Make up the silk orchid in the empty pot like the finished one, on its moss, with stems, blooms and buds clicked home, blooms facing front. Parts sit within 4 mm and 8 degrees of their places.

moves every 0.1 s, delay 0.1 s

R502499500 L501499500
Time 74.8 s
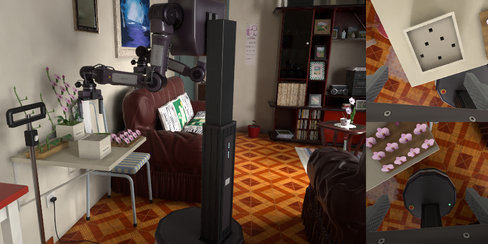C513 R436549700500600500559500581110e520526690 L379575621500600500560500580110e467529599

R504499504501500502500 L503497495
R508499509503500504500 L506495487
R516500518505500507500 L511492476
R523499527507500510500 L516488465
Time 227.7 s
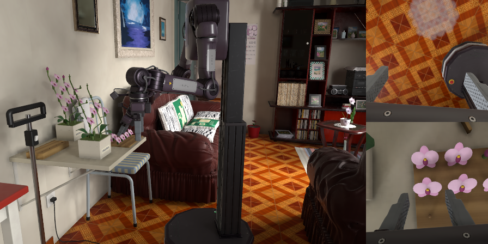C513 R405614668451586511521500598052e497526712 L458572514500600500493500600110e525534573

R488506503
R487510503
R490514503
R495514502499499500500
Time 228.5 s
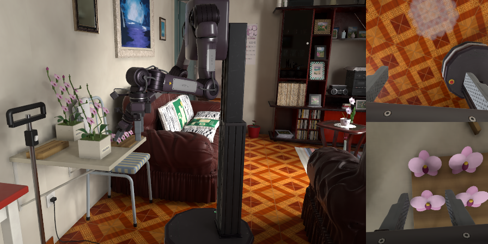C513 R399623669451587510521500598052e491527704 L458572514500600500493500600110e525534573

hold
hold
R501499500500500500494
hold
hold
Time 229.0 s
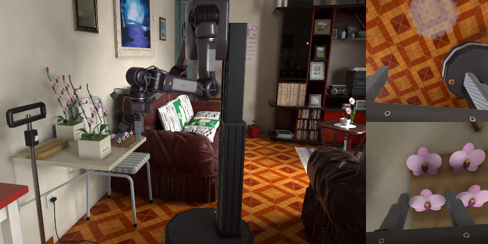C513 R399624669451587510521500598052e491527704 L458572514500600500493500600110e525534573

hold
R501499501500500500494
hold
R501500501500500500494
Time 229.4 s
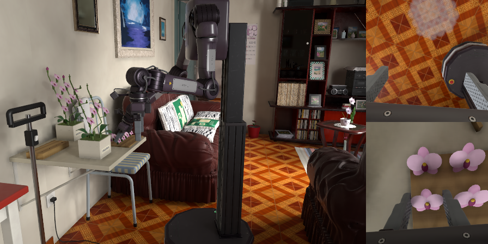C513 R399624669451587510521500598043e491527704 L458572514500600500493500600110e525534573

hold
R501500500500500500494
hold
hold
R501500500500500500504
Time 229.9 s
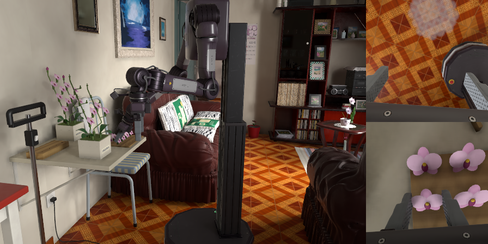C513 R399624669451587510521500598042e491527704 L458572514500600500493500600110e525534573

R501500500500500500504
R501500501500500500504
hold
R501500501499500500504
hold
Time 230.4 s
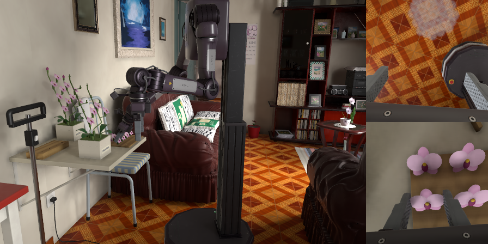C513 R399624669451587510521500598045e491527704 L458572514500600500493500600110e525534573

R501500500500500500504
hold
R501500500500500500504
R501498500
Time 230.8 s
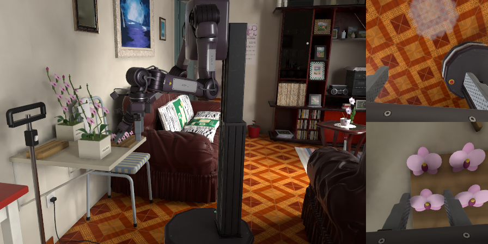C513 R399624669451587510521500598046e491527704 L458572514500600500493500600110e525534573

R501493500
R500485499
R503475492
R506468484
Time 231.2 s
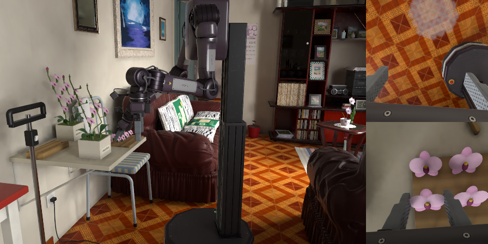C513 R400618668451587510521501598047e493527707 L458572514500600500493500600110e525534573

R506465475e500498504
R506464467
R505465464
R503466462
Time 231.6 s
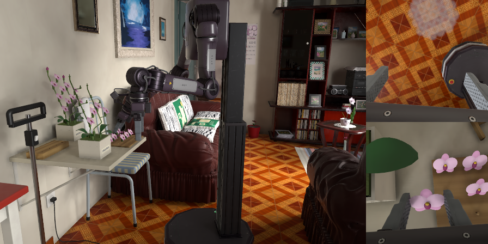C513 R402603654451587510521500598047e493527707 L458572514500600500493500600110e525534573

R500466462
R498465463
R495465464
R492465465
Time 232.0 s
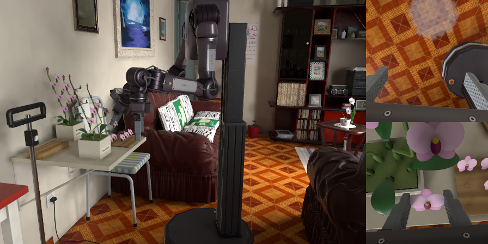C513 R401587637451587510521500598047e487527700 L458572514500600500493500600110e525534573

R489464466500500499500
R487464467
R485465469
R482465470
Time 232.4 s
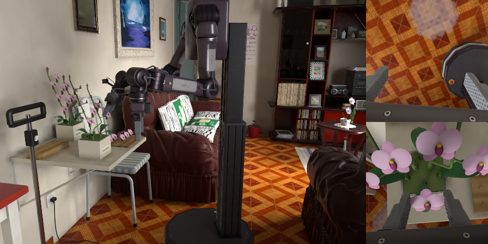C513 R395572622452587510521500598047e478524688 L458572514500600500493500600110e525534573

R478465473
R475465475
R472468476
R471472479
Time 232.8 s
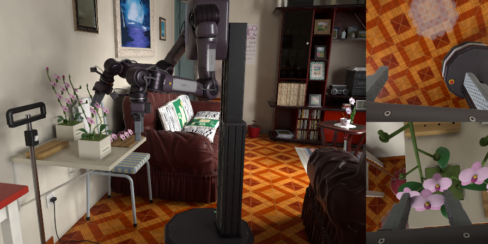C513 R383557610452587510521500598047e468517674 L458572514500600500493500600110e525534573

R474483485
R480496491
R489507496
R497512500
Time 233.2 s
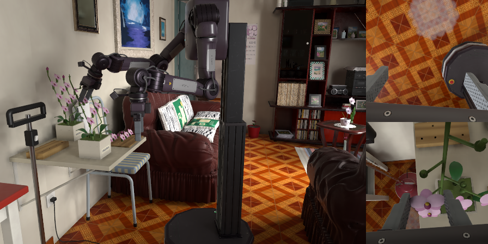C513 R374555605452587510521500598047e464510665 L458572514500600500493500600110e525534573

R501509502
hold
hold
R501499501
hold
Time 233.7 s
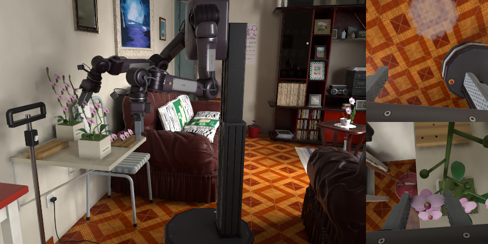C513 R374557605452587510521500598047e464510665 L458572514500600500493500600110e525534574

R501500501500499500500
R502501502
R502502502
R501503502500500501500
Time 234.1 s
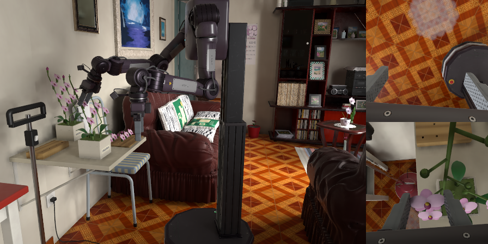C513 R374558605452587510520500598047e464511665 L458572514500600500493500600110e525534573

R501505501
R501505501
R501503501
hold
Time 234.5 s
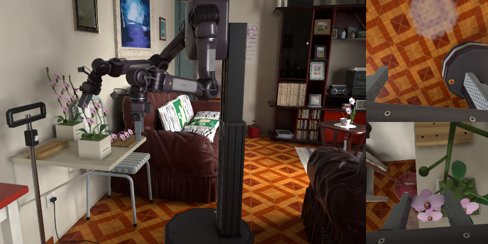C513 R374560605451587510520500598047e464511665 L458572514500600500493500600110e525534573

hold
hold
R501503501
R501507501499500499500
R500510502
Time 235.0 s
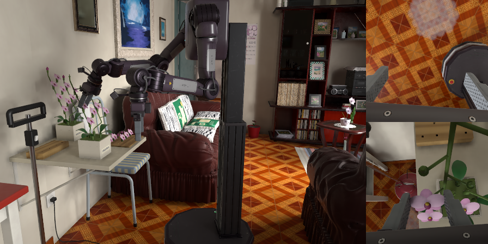C513 R374561605451587510520500598047e464511665 L458572514500600500493500600110e525534573

R500513502
R500514502500500498500
R500512503
R501505503500500499500
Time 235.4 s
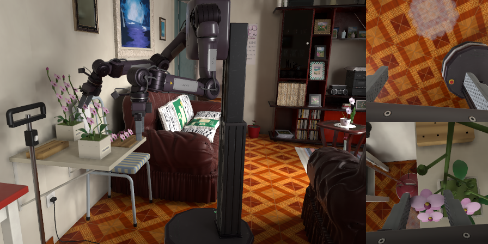C513 R374561605451587509520501598047e464510664 L459571514500600500493500600110e525534573

R502498503500500500500
R502496502
hold
hold
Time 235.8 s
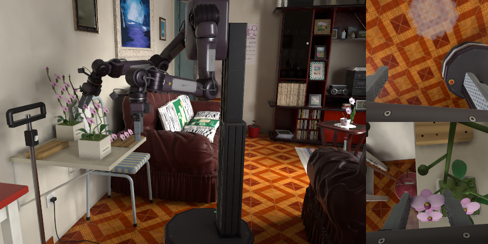C513 R374561605452587510520500598047e465511665 L458572514500600500493500600110e525534573

hold
hold
hold
R502499501
hold
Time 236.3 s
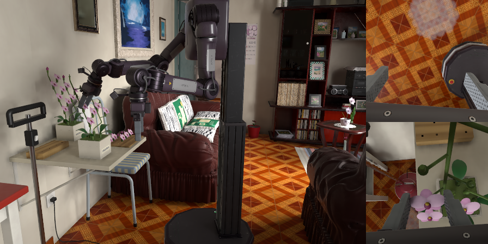C513 R374561605452587510520500598047e465511665 L458572514500600500493500600110e525534574

hold
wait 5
R501499501500500500510
R501499501500500500505
hold
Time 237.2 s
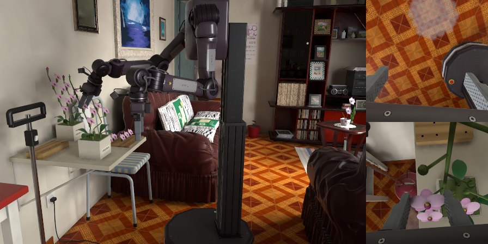C513 R374561605451587510520500598047e465511665 L458572514500600500493500600110e525534574

hold
hold
hold
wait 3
R502498502
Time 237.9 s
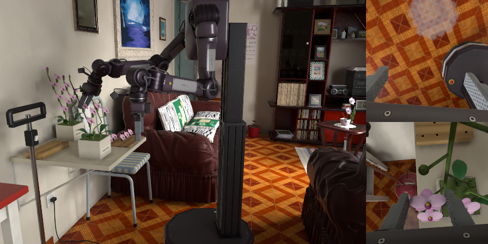C513 R374561605451587510520500598052e465511665 L458572514500600500493500600110e525534573

R506490501
R510482500
R514478501
R517480505
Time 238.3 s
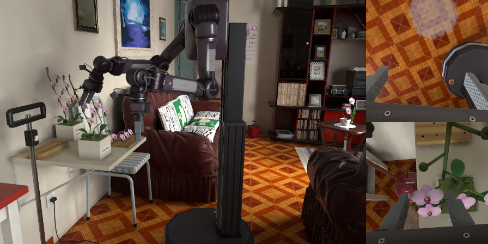C513 R378555605451587510520500598052e465513667 L458572514500600500493500600110e525534573

R521490518
R525503531
R526514541
R524521544
